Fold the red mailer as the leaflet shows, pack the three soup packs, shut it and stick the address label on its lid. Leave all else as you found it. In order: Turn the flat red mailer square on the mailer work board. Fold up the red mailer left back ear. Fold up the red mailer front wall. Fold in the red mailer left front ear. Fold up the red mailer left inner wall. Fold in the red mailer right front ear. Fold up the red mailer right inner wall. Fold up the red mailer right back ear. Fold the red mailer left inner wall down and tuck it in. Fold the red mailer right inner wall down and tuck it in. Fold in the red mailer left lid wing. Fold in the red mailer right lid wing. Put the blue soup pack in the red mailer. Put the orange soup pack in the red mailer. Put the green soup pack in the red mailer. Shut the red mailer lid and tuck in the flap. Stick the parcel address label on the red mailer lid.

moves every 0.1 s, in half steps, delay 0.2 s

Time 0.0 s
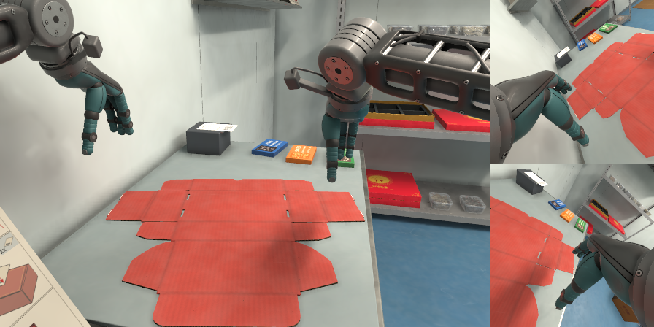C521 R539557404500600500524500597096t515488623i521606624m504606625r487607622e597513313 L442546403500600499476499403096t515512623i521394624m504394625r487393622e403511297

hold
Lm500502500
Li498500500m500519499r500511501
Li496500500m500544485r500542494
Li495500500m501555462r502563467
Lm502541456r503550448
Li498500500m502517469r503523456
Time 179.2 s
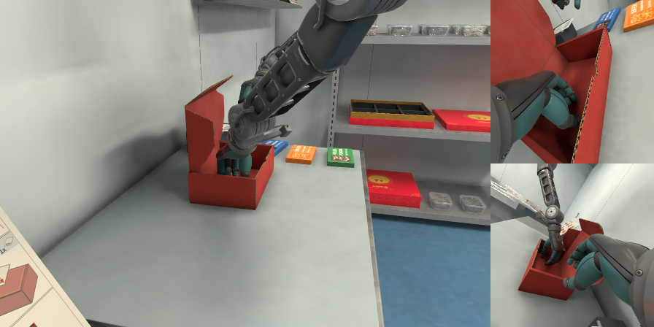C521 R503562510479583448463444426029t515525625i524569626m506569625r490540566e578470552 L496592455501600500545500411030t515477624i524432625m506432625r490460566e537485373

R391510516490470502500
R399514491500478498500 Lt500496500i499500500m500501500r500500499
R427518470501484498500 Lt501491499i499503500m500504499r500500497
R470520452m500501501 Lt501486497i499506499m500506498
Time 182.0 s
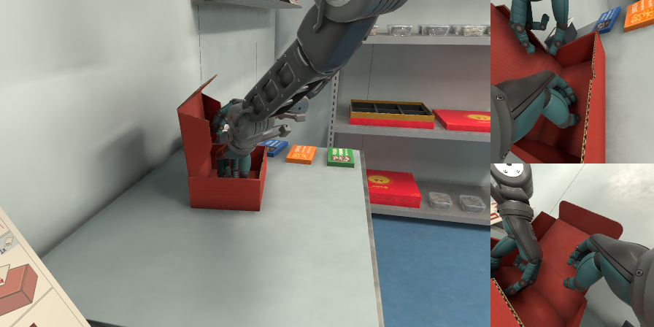C521 R488567482438571467438429466029t515525625i524569626m506569626r489540567e584479516 L495592455501600500545499411026t515473624i523433625m506431625r490459564e536485373

R533502550500454500500m501501500 Lr500500501
R522502532500470498500
R508500515r501500500
hold
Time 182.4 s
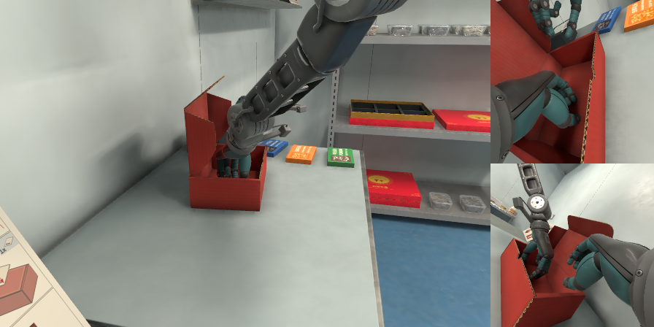C521 R497567490454571446455429446029t515525625i524569626m506568626r489541567e577478538 L495592455501600500545499411026t515474624i523433625m506431625r490459564e536485373

hold
hold
R511502530500484502500 L503520495
R517500562499470502500 L503526495
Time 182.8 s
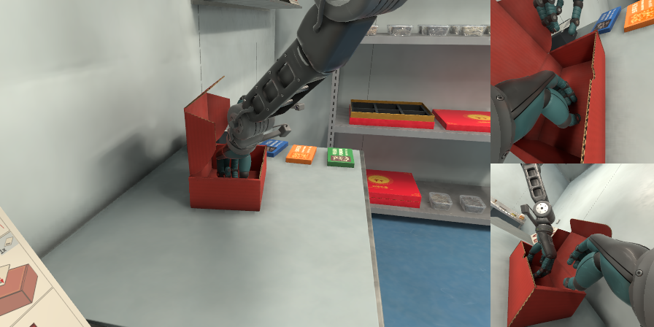C521 R499567492458571444457430443029t515525625i524569626m506569626r490541567e576477541 L495592455501600500545499411026t515474624i523433625m506431625r490459565e536485373

R497496589500462500500
R474496590500460500500 L504526493t500498500i500499500m500501500r500500499
R451494586500464500500 Lt501495499i500500501m500502500r500500497
R440494566500470498500 Lt501493499
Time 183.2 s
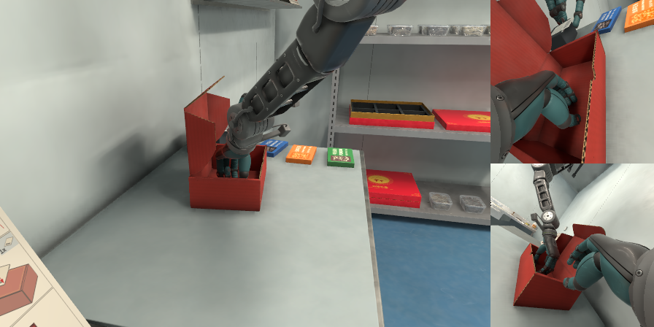C521 R501567503468570437469429437029t515525625i524569626m506569626r490541567e568477549 L495592456501600500545499411027t515475624i523434624m506432625r490459565e536485374

R439498519 Lt501492499i500501500m500502500r500500497
R448506473 Lr500500497
R470508454502504500500 Lt501493499i500499500
R486504458502508500500 Lt501495500m500499500r500499498
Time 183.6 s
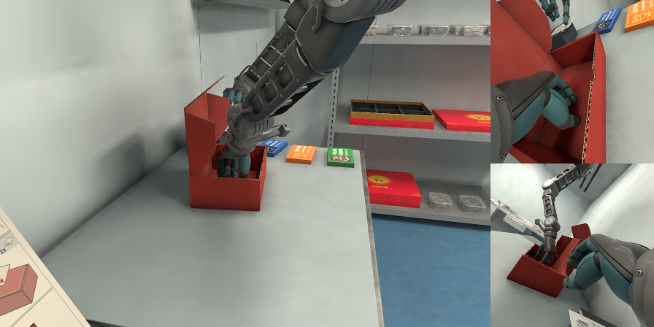C521 R489566515482570431483429432029t515525625i524569626m506569626r490541567e549479554 L495592456501600500545500411027t515476624i523435625m506434624r490459562e536485373

R508502465500514500500 Lt500496500
R519500469500520500500 Lr500499500
R526500463500524500500 Lt501495500
R522500456500530502500 Lt501494500
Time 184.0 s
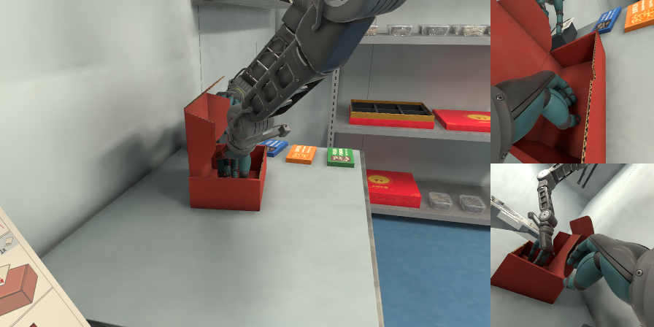C521 R485567506478570432479429433029t515525625i524569626m506569626r490541567e550481551 L495592456501600500545500411026t515475623i523434624m506434624r490458559e536485373

R516500447500540502500 Lm500501500r500500499
R510500446500548500500e582502437
R499498447498550500500
R490498451498552500500
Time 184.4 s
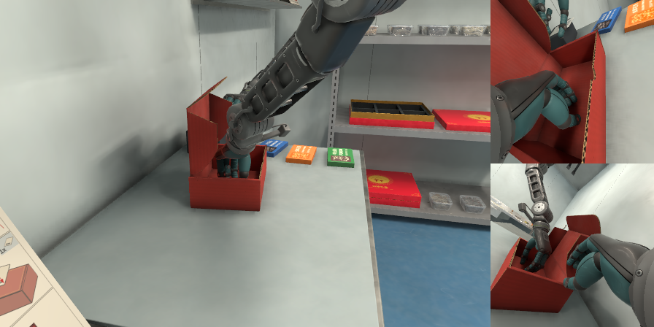C521 R489567497463571440464429439029t515525625i524569625m506569625r490541567e565480546 L495592456501600500545499411026t515475624i523434624m506433624r490458559e536485373

R481500457500552500500m500503500 Lt501495500m500499501
R477500462502548500500 Lt501496500i500499501r500500501
R471500474502532501500
R472498488500512502500m501503501 Lt501497500m500498500r500500502
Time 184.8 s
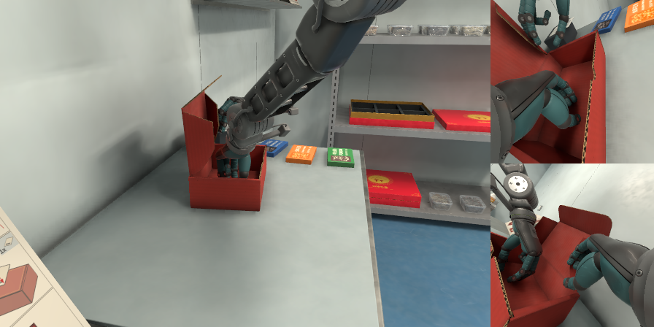C521 R487567488444570456444429458028t515525625i524569626m506567625r490541567e578480528 L495592456501600500545499411026t515475624i523434624m506434624r490458558e536485373

R500500510500490500500m501503501 Lt500498500r500501502
R533500527500470500500m501504501 Lt500499500i500498500r500501502
R545500543500452500500 Lm500499501r500501502
R537500551500444500500 Lt501498501
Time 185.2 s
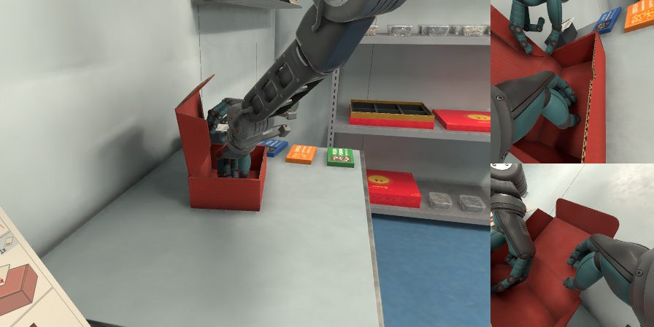C521 R483567485439570463440429464030t515525625i524569626m507569625r490541567e579481521 L495592456501600500545500411026t515475624i523434625m506433624r490458560e536485373

R530502555500448500500 Lt501494500i500500501m500501500
R528502547500458500500m499500500 Lt501490499i500502500m500503499r500499498
R517500529500476500500m499498500 Lt501489498i500503500r500500497
Lt501491499i500502500m500501500r500500497
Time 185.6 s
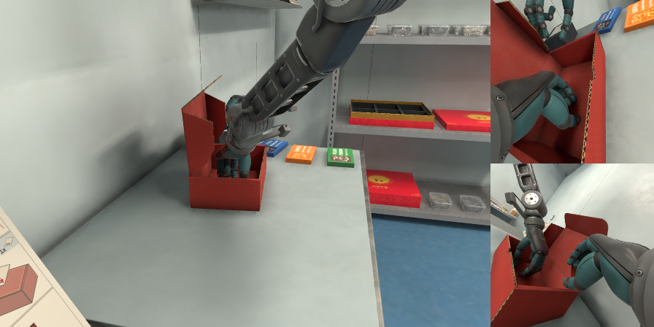C521 R492567494456570444457429444031t515525625i524569626m507572626r490541567e572479541 L495592456501600500545499411027t515475624i523434624m506433625r490459562e536485373

R502500501500498498500 Lt501493499i500501500r500499497
Lt501495500i501500500m500498501
Lt501497500r500499500
Lt500498500i500499500m500498500r500500502
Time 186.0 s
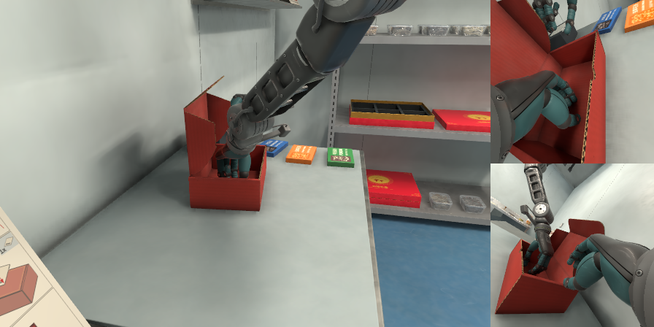C521 R494567498462570440463429440030t515525625i524569626m506570625r490541567e569478546 L495592456501600500545500411026t515474624i523433625m506435624r490459559e536485373

R500500500 L502500501500500500500i500499501r500501503
Lm500498501r500501503
hold
Lr500500502
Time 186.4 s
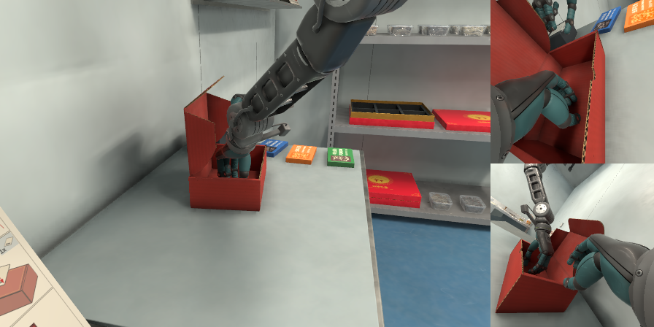C521 R494567498462570440463429440030t515525625i524569626m506569625r490541567e569479546 L496592456502600499545499411026t515473624i524432625m506433624r490459560e536485373

hold
L500500500
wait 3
R529496493507504494500t500495500i500505500m500505500
R556490484516512488500t500483500i500517500m500519500 L500498500t500502501i500499500m500499500r500501501
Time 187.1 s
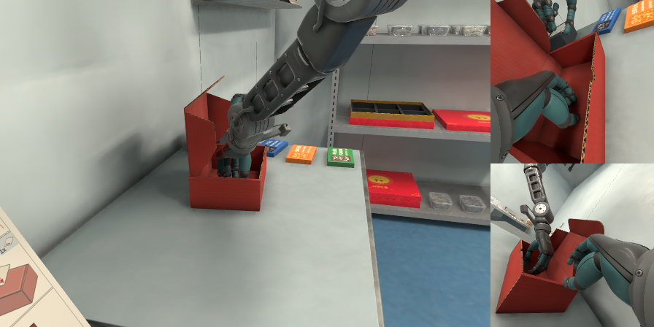C521 R494567498462570440463429440029t515525625i524569626m506569625r490541567e569478546 L496592456501600500545499411026t515473624i524433625m506432625r490459563e536485373

R562482483529528475500t500472500i500528500m500532499e600440507 L507488496t500504501i500497500m500497500r500501502
R540474486539544464500t500473499m500527499e612430487 L508478490500500502500t500505501i500496500m500496500r500501503
R526476504535562459500i500513499m500514499e605434466 L516458488503502503500t500504500
R518490533525582457500i500506499e586450446 L534432488507504504500i500498500
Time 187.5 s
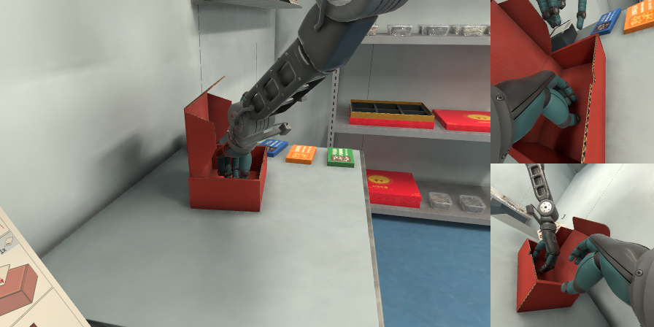C521 R503566496465581452450441437063t515509625i524586626m506588626r490541567e582471547 L496591456501600500545500411029t515474624i524431625m506431625r490460564e537485373

R517506554518594457500 L546416487510506506500
R515514562514600457500i500502500 L549412482512508505500
R517522572511596460500 L534426461516512506500
R525532589509584467500 L515454424522520507500
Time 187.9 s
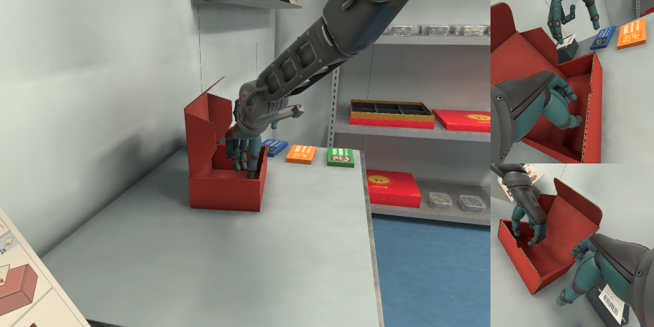C521 R508564503479597486408475470094t515492624i524601625m506602625r490541567e600459538 L502577453498600505543505410035t515478624i524428625m506428625r490460566e545479363

R532540599507566478500 L501478401526526506500
R535544603504544491500e501508469 L494490390526528506500
R535542594501528498500e495508489 L490496389526530506500
R527532578502518500500 L482498389526530506500
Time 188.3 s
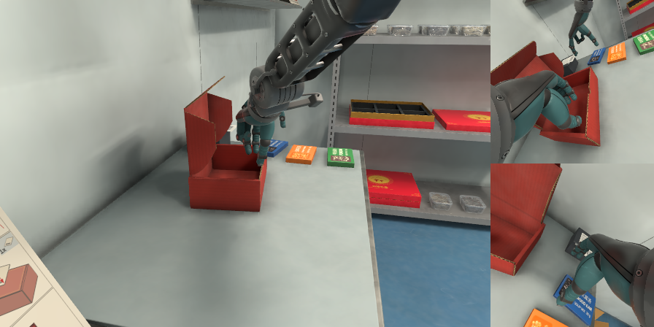C521 R515569521499600499404499529094t515492624i524601625m506602625r490541567e604460524 L507566440495598520529520407036t515478624i524428625m506428625r490460566e535469339

R516520548502510500500 L457504399520532506500e376456464
R507510521 L429512429515532501500e391478491
R500502508500502500500 L405516457508532498500
L393518474504530499500
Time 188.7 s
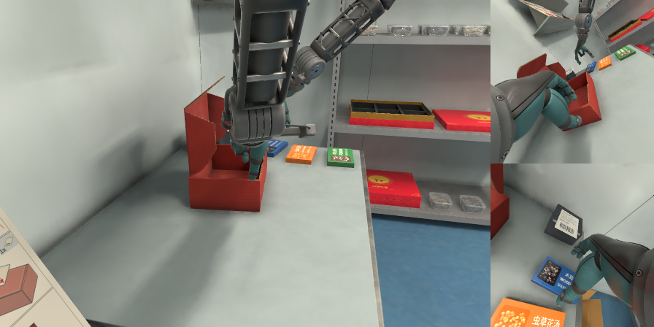C521 R521576537500600500410500543094t515492624i524601625m506602625r490541567e604461523 L503565418497593538507538408036t515478624i524428625m506428625r490460566e506458325

R500500500500500500500 L391520481502528500500
L394522486501528498500
L394520488500528498500
L392520489500528500500
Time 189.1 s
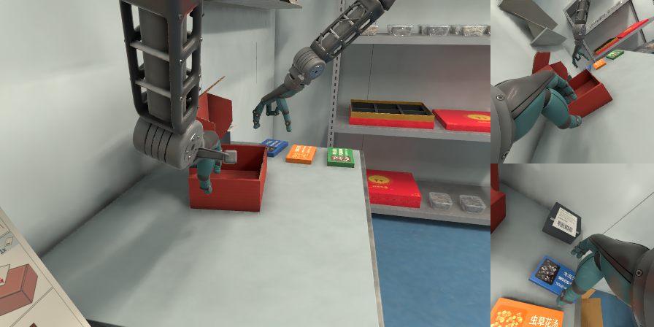C521 R521577538500600500410500544094t515492624i524601625m506602625r490541567e603461523 L481568412506591542487542410036t515478624i524428625m506428625r490460566e487458329

L406522504502524500500
L430524533502518500500
R502500500 L462526563500512500500
L490524578
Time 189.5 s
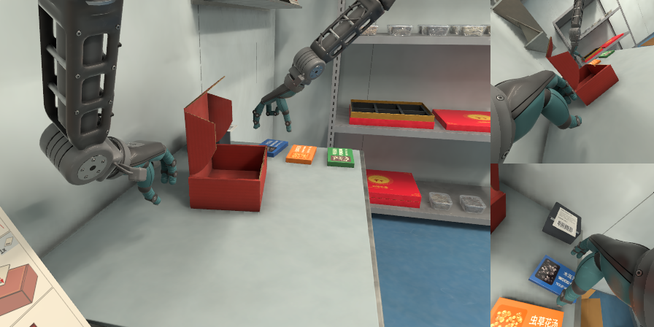C521 R521577538500600500410500544094t515492624i524601625m506602625r490541567e603461523 L459573410515590541470544415036t515478624i524428625m506428625r490460566e473463342

L508524583498502500500
L511524582
L507520579
L508518566
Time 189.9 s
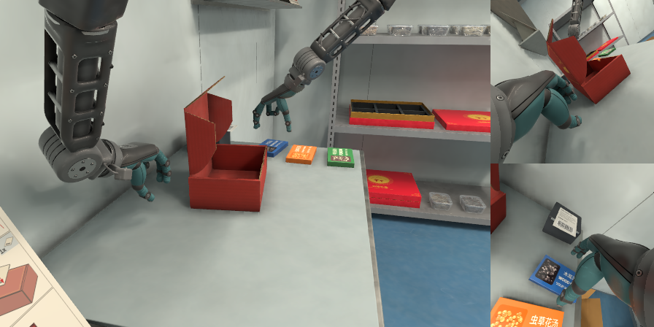C521 R521577538500600500410500544094t515492624i524601625m506602625r490541567e603461523 L456578426518590540465544417036t515478624i524428625m506428625r490460566e468470356

L506512544
L503506520
hold
hold
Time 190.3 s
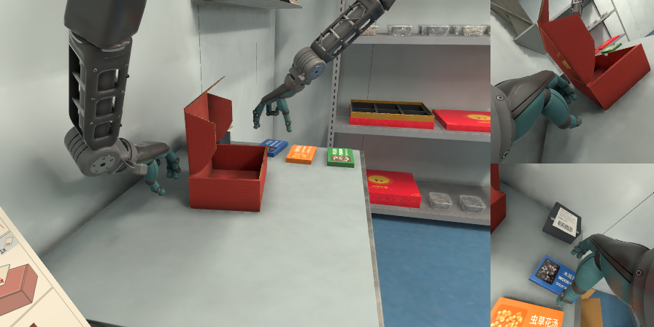C521 R521577538500600500410500544094t515492624i524601625m506602625r490541567e603461523 L457582440518590540465544417036t515478624i524428625m506428625r490460566e468475366

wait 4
L498500500
hold
hold
hold
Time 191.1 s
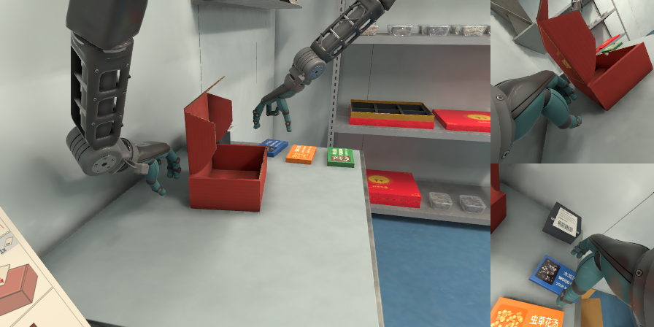C521 R521577538500600500410500544094t515492624i524601625m506602625r490541567e603461523 L457582440517590540465543417036t515478624i524428625m506428625r490460566e468475366

R493530498
R486558495500498500500
R486564493
R496554499
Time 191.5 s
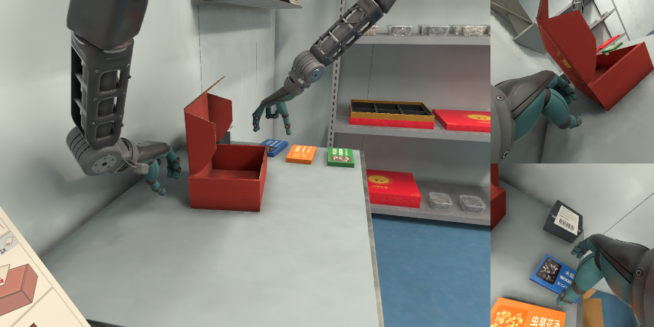C521 R520581538500600500410500544094t515492624i524601625m506602625r490541567e602463522 L457582441517590540465543417036t515478624i524428625m506428625r490460566e468475366

R500540502
R500528500
R500514500
hold
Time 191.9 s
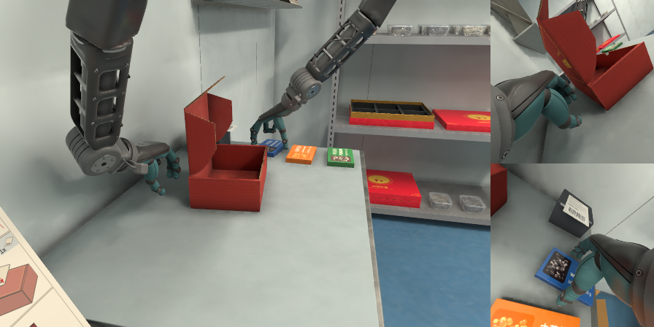C521 R519591537500600500410500543094t515492624i524601625m506602625r490541567e595471515 L457582440517590540465543417036t515478624i524428625m506428625r490460566e468475366

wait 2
Rt500507500i500494500m500493500
Rt500513500i500488500m500487500
Rt500513500i500488500m500487500
Rt500511500i500489500m500488500
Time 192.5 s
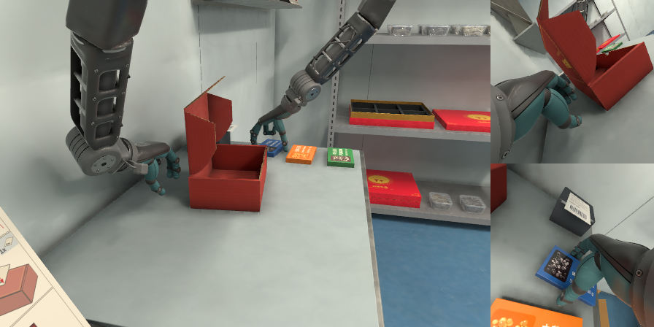C521 R519593537500600500410500543091t515494624i524599626m506600625r490541567e594472514 L457582440517590540465543417036t515478624i524428625m506428625r490460566e468475366

Rt500504500i500499500m500499500r500499499
Rt501510501i500498500m500498500r500500497
Rt501517501i499496501m500496500
Rt500515501m500494500r500500497
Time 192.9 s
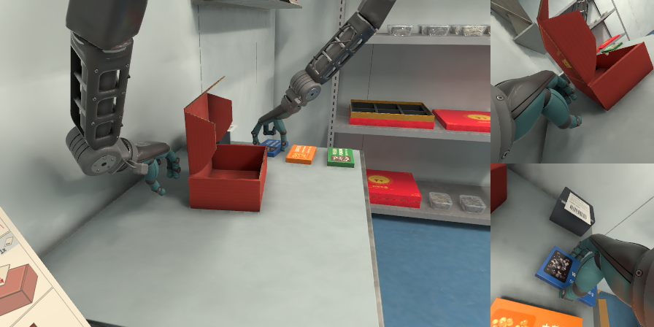C521 R519593537500600500410500543071t515502624i524589625m506589625r490541566e594472514 L457582440517590540465543417036t515478624i524428625m506428625r490460566e468475366

Rt500515499i499491500m500491499r500500497
R500502500t500514499
Rr500500497
Ri500493500r500500497
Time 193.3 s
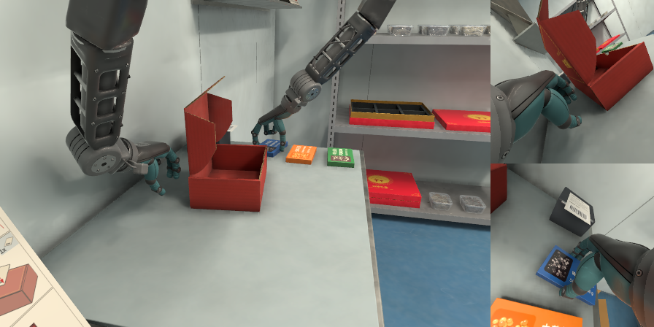C521 R519593537500600500410500543070t515505625i523590626m506590625r490541562e594472514 L457582440517590540465543417036t515478624i524428625m506428625r490460566e468475366

hold
Rr500501497
hold
R501494498
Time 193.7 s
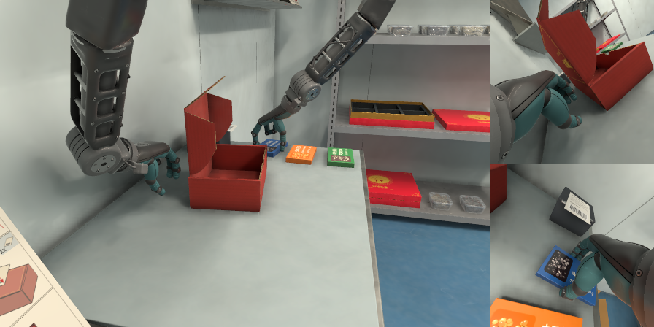C521 R519593537500600500410500543070t515505624i524589625m506589625r490541559e594472514 L457582440517590540465543417036t515478624i524428625m506428625r490460566e468475366

R501484498t500515500r500501499
R502460500
R500436498
R496418483500496500500
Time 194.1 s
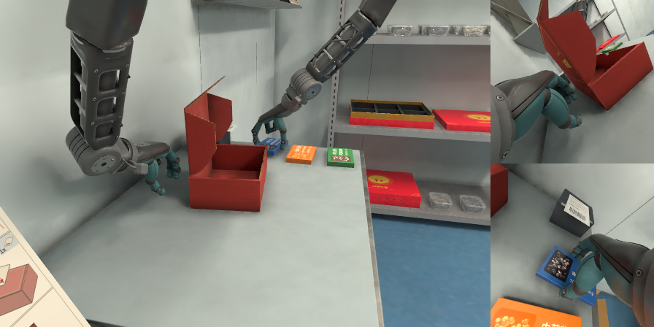C521 R519590537500600500410500543070t515505624i524589625m506589625r490542556e595471515 L457582440517590540465543417036t515478624i524428625m506428625r490460566e468475366

R488412458498490500500e536448549
R478428425500482500500
R469450398500476500500
R472470377498476500500
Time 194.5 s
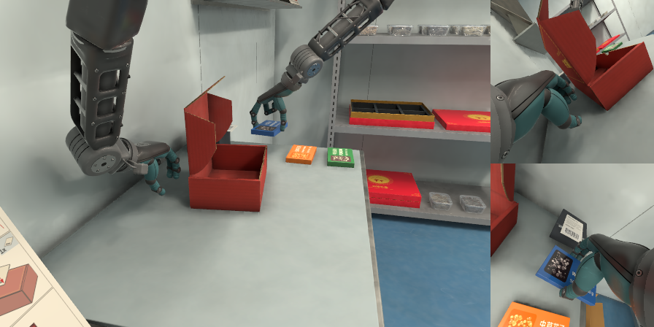C521 R518573531500600500408500538070t515505624i524589625m506589625r490542556e603461523 L457582440517590540465543417036t515478624i524428625m506428625r490460566e468475367

R482480373500476500500e497510472 L500498498
R493490370500478500500
R496496371500480500500
R488502375498484500500e486522450
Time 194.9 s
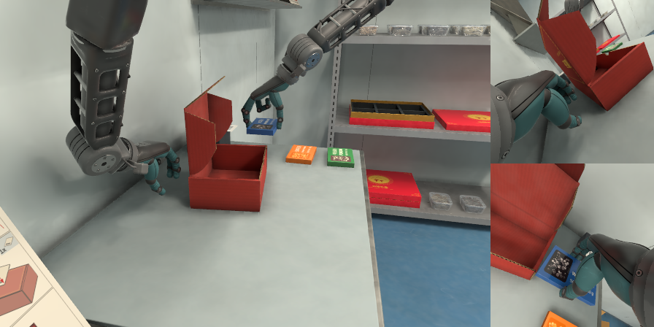C521 R512567505500600500402500521070t515505624i524589625m506589625r490542556e604461521 L457582440517590540465543417036t515478624i524428625m506428625r490460566e468475366

R474504385498488500500e469536475
R456506402500492500500e452550495
R443506415e436560507
R445506433e433556512
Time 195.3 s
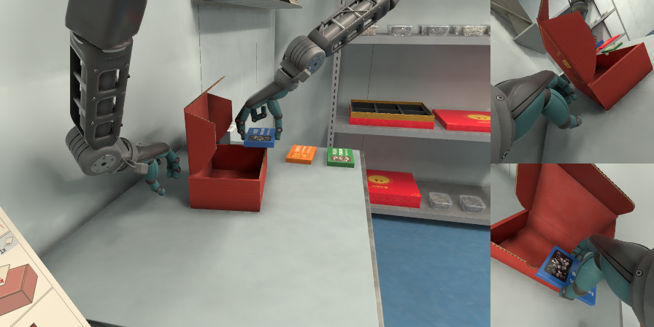C521 R508567479500600500401500511070t515505624i524589625m506589625r490542556e601466511 L457582440517590540465543417036t515478624i524428625m506428625r490460566e468475366

R457506451t502515500r500501499e444542514
R477504475e467524510
Re489508505
hold
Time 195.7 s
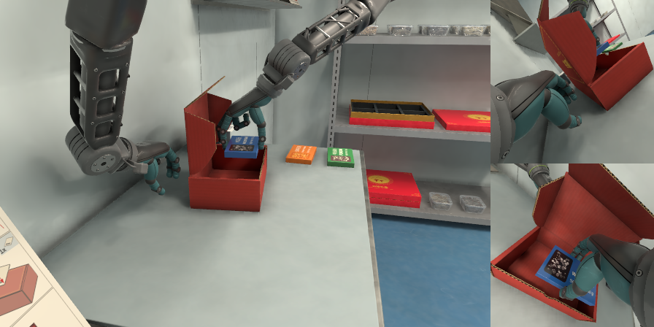C521 R498569466500600500400500510070t515505625i524589625m506589625r490543556e587477512 L457582440517590540465543417036t515478624i524428625m506428625r490460566e468475366

R500500500
R498504499
R495524497e484510500
R488548495500502500500t500516500m500493500e459524510
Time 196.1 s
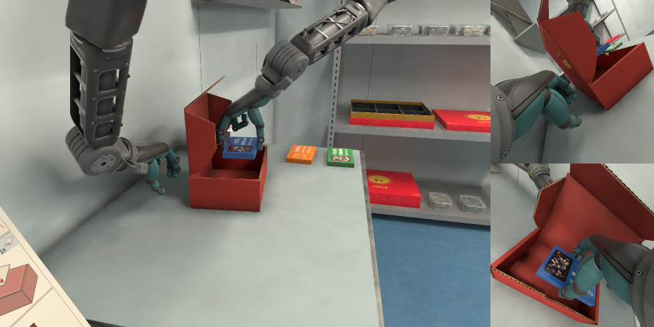C521 R497569465500600500400500510070t516505625i524589625m506589625r490543555e586478513 L457582440517590540465543417036t515478624i524428625m506428625r490460566e468475366

R484564494e440532516
R482568494499502502500e441530504
R486562495e456522490
R493552496e467516483
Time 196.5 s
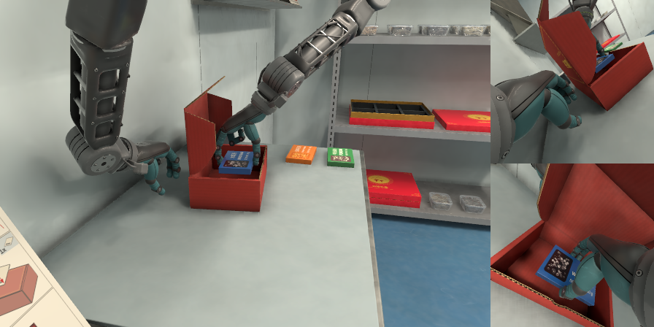C521 R495580464500600500401500511070t516505625i524590625m506590625r490543555e578482514 L457582440517590540465543417036t515478624i524428625m506428625r490460566e468475366

R498540499e476510485
R498530500e483506488
R500518500e490504492
Re495502497
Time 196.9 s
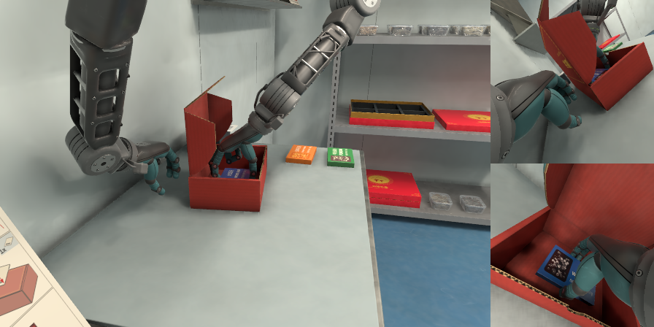C521 R493590463499600499401500511070t516505625i524590625m506590625r490543555e570486512 L457582440517590540465543417036t515478624i524428625m506428625r490460566e468475366

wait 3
Rt500515499m500492499
Rt500507500i500496500m500496500
Rt500500501i500500501m500500501
R500498500t500498500i500502500m500502500
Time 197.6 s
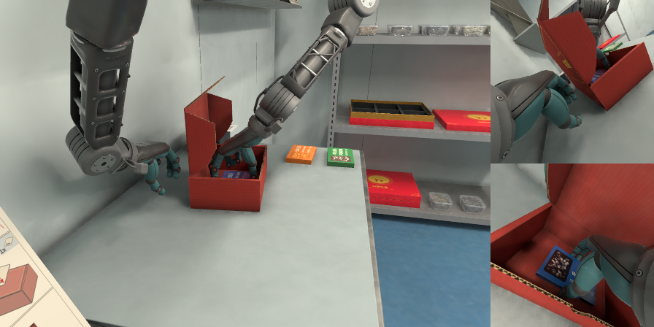C521 R493592463500600499401500511070t515505625i524590625m506590625r490543555e569486511 L457582440517590540465543417036t515478624i524428625m506428625r490460566e468475366

Rt500497500i500504500m500504500
Rt500490499i500511499m500510499r500499503
Rt500489500i500510500m500510500r500499505
Rt500493500r500499505
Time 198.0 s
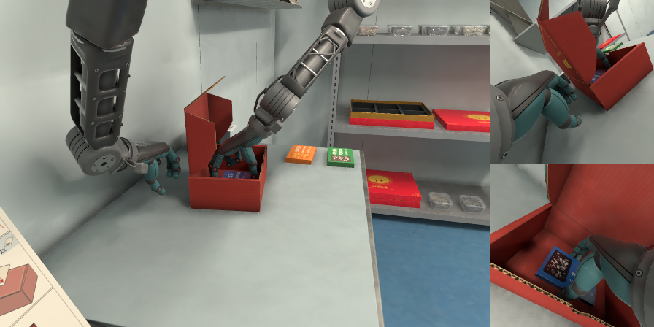C521 R493592463499600499401500511077t515501625i524593626m506593626r490543555e569486511 L457582440517590540465543417036t515478624i524428625m506428625r490460566e468475366

Rm500502500r500499505
Rr500499505
R500498500i500499500r500499504
R502478500r500499503
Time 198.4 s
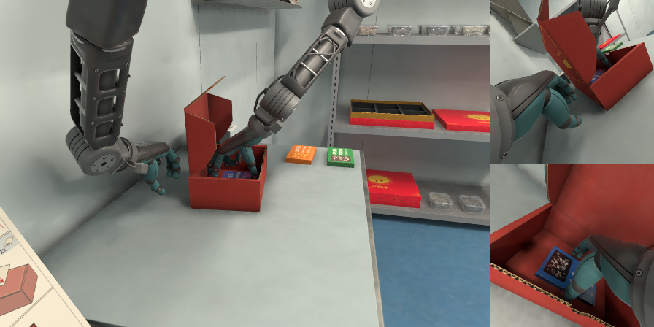C521 R493592463499600499401500511095t515492624i524602625m506601626r490542562e569486511 L457582440517590540465543417036t515478624i524428625m506428625r490460566e468475366

R504448499
R507420504
R515404511502502500500e552476535
R537414532
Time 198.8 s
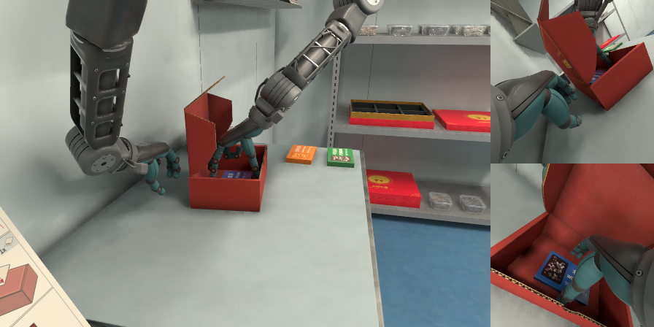C521 R494584463499600499401500511094t515492624i524601625m506601625r490540566e572485512 L457582440517590540465543417036t515478624i524428625m506428625r490460566e468475366

R566444562
R584470591
R585484605502502500500
R574490612502506500500
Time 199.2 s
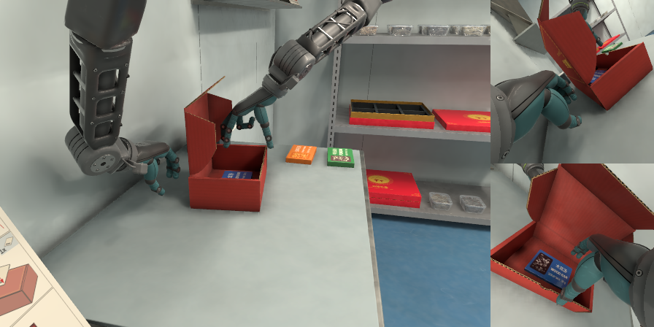C521 R504568473500600500401500512094t515493624i524601625m506601625r490540566e585478523 L457582440517590540465543417036t515478624i524428625m506428625r490460566e468475366

R562496619500508500500e528434584
R556504622500510500500e517438578
R560512619500512500500
R573524600500512500500
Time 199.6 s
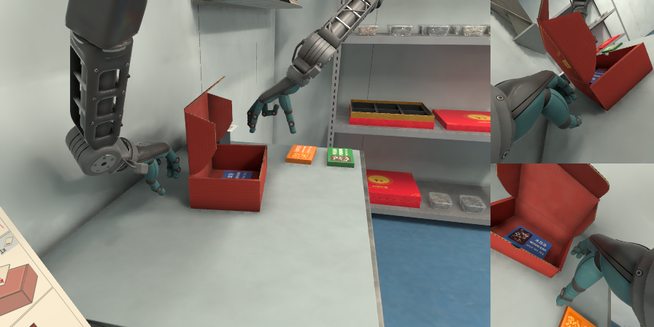C521 R519566497500600500401500516094t515493624i524601625m506601625r490540566e595463541 L457582440517590540465543417036t515478624i524428625m506428625r490460566e468475366

R587536578502514500500
R583542556502514500500
R569536539500510500500e507492496
R543524525500506500500
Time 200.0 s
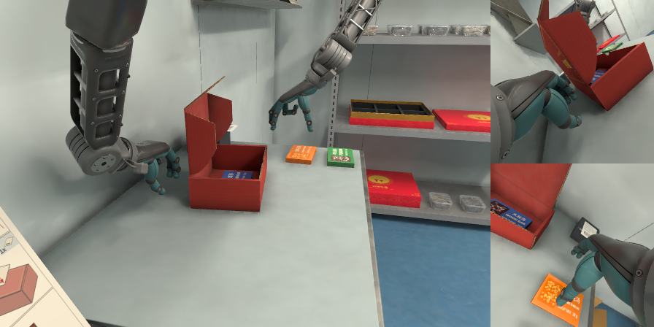C521 R536572517500600500403500526094t515493624i524601625m506601625r490540566e600452549 L457582440517590540465543417036t515478624i524428625m506428625r490460566e468475366

R519510512
hold
hold
hold
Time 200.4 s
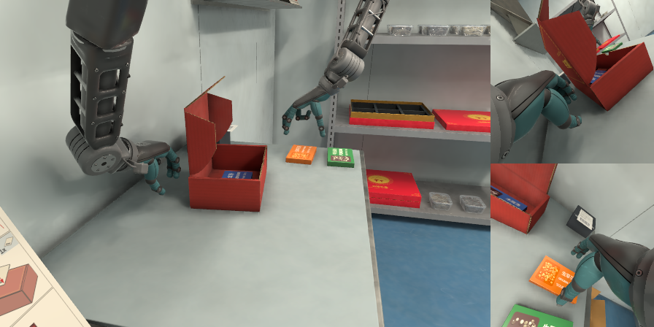C521 R544576522500600500404500529094t515493624i524601625m506601625r490540566e601451549 L457582440517590540465543417036t515478624i524428625m506428625r490460566e468475366

R495530495
R492558494500498500500
R492564494
R498554499500498500500
R500542500
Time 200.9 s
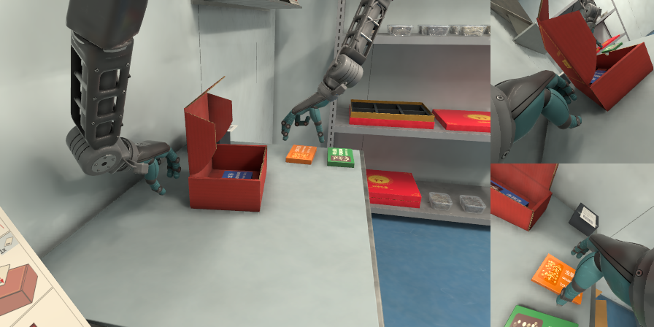C521 R543583521500600500404500529094t515493624i524601625m506601625r490540566e599456545 L457582440517590540465543417036t515478624i524428625m506428625r490460566e468475366

R500528500
R500514500
hold
hold
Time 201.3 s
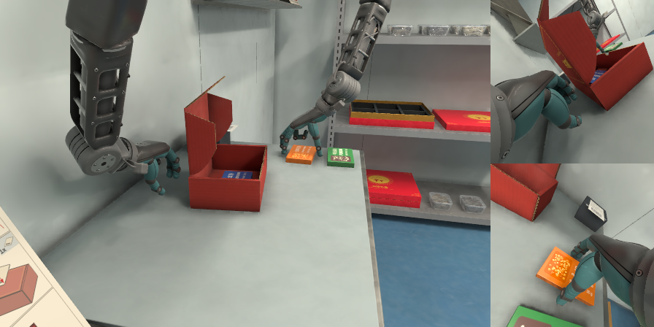C521 R543592521500600500404500528094t515493624i524601625m506601625r490540566e595463542 L457582440517590540465543417036t515478624i524428625m506428625r490460566e468475366

hold
Rt500505500i500494500m500494500
Rt500511500i500488500m500488500
Rt500511500i500489500m500488500
Rt500510500i500489500m500488500
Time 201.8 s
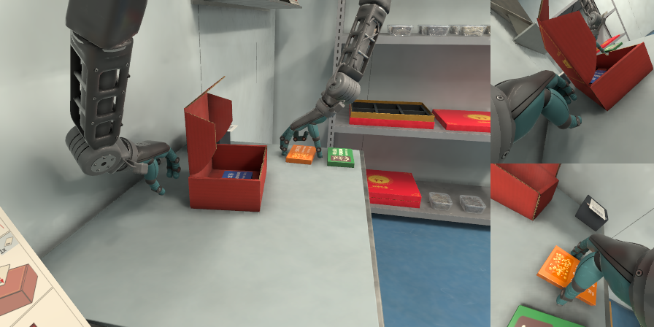C521 R543593521500600500404500528091t515494625i524599626m506600625r490540566e595463541 L457582440517590540465543417036t515478624i524428625m506428625r490460566e468475366

Rt500501500i500501500m500495500
Rt500504500i499500500m500499500
Rt500511500i499498500m500498499r500500497
Rt500516500i499493500m500495499
